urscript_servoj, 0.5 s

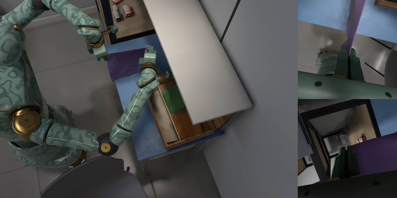R joints 97 42 -53 82 -88 60 44, 726 -148 240, 49 81 -31, -17 -26 -95, 2. L joints 145 -7 -93 65 -102 115 26, 532 -95 241, 14 -2 -99, -15 -99 0, 2. Torso joints 129. Base. Camera 437 -703 1144, 18 35 -92, 89 -45 0
servoj([1.6991, 0.7402, -0.9226, 1.4255, -1.5386, 1.0440, 0.7630]) # right
rq_move(250) # right
servoj([2.5222, -0.1237, -1.6299, 1.1377, -1.7741, 2.0080, 0.4494]) # left
rq_move(250) # left
set_torso([0.129])
set_base([0.000, 0.000, 0.0000])

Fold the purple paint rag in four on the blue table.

servoj([1.6986, 0.7404, -0.9222, 1.4260, -1.5389, 1.0428, 0.7644]) # right
rq_move(251) # right
servoj([2.5225, -0.1235, -1.6296, 1.1385, -1.7741, 2.0080, 0.4509]) # left
rq_move(251) # left
set_base([0.000, 0.000, 0.0002])
